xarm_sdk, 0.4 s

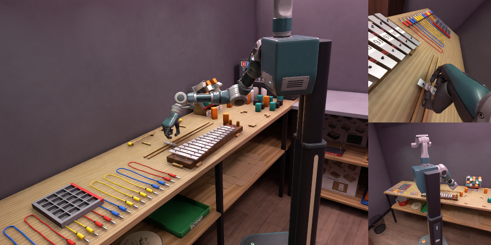R 527 -303 45, -2 1 -100, 69 72 -1, 13, tips 18 27 106, 17 67 108, 7 43 74, -10 40 66, -21 39 60. Base. Camera 484 1197 670, -1 -94 -34, -100 4 -6
arm.set_servo_cartesian([527.0, -302.6, 44.8, -179.5, -1.2, 136.2])
arm.set_gripper_position(118)
arm.move_thumb(17.6, 26.8, 106.1)
arm.move_index(17.2, 67.1, 107.6)
arm.move_middle(6.7, 43.1, 73.7)
arm.move_ring(-9.7, 39.9, 66.0)
arm.move_little(-21.0, 39.1, 59.5)
base.move(0.0, 0.0, 0.0)

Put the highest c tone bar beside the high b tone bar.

arm.set_servo_cartesian([546.8, -296.9, 34.4, -179.7, -0.7, 135.8])
arm.move_thumb(17.7, 26.7, 106.0)
arm.move_index(17.0, 67.8, 107.4)
arm.move_middle(6.7, 43.2, 73.8)
arm.move_little(-21.6, 39.1, 59.1)
base.move(0.1, 0.1, 0.0)
